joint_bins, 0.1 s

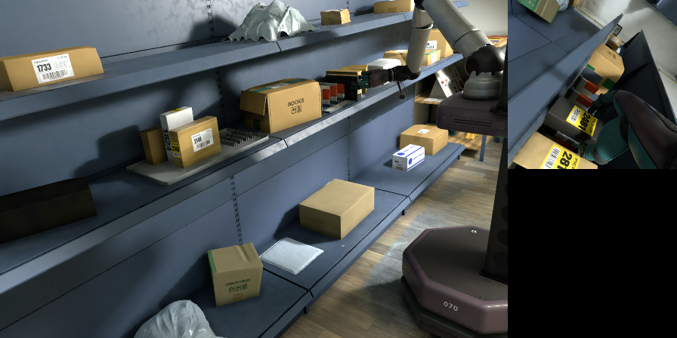R joints 25 51 -13 101 -74 -86 -57, 617 -127 876, 99 6 -11, -7 100 -2, 51, tips 15 14 124, 24 80 125, 6 79 125, -10 40 65, -22 40 58. Torso joints 585. Base. Camera -362 1448 1258, 68 -62 -39, -70 -71 -10

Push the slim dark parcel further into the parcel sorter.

130 126 127 133 126 125 125 136 128 128 128 128 128 128 128 128 128 128 128 128 128 128 128 128 128 128 128
